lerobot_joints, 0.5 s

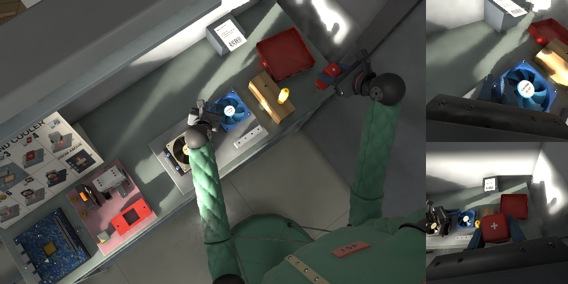R joints -6 -1 26 141 29 -93 155, 552 -373 1112, 72 16 -67, 21 -98 -1, 42. L joints 2 -1 -18 100 23 -57 149, 710 -47 859, 55 -53 -65, -70 -72 0, 20. Torso joints 920. Base. Camera 330 166 2135, 19 -12 -97, -50 -87 0
{"right_j1.pos": -5.8, "right_j2.pos": -1.1, "right_j3.pos": 25.7, "right_j4.pos": 140.5, "right_j5.pos": 28.6, "right_j6.pos": -92.7, "right_j7.pos": 155.1, "right_grip.pos": 38, "left_j1.pos": 1.6, "left_j2.pos": -1.0, "left_j3.pos": -18.4, "left_j4.pos": 100.0, "left_j5.pos": 23.0, "left_j6.pos": -57.1, "left_j7.pos": 149.2, "left_grip.pos": 18, "t1.pos": 920.1, "forward.pos": 0.0, "left.pos": 0.0, "turn_left.pos": 0.0}

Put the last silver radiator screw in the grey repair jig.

{"right_j1.pos": -5.8, "right_j2.pos": -1.1, "right_j3.pos": 25.7, "right_j4.pos": 140.6, "right_j5.pos": 28.6, "right_j6.pos": -92.7, "right_j7.pos": 155.2, "right_grip.pos": 29, "left_j1.pos": 0.8, "left_j2.pos": -0.5, "left_j3.pos": -18.0, "left_j4.pos": 102.3, "left_j5.pos": 23.1, "left_j6.pos": -58.5, "left_j7.pos": 149.4, "left_grip.pos": 18, "t1.pos": 920.2, "forward.pos": 0.0, "left.pos": 0.0, "turn_left.pos": 0.0}
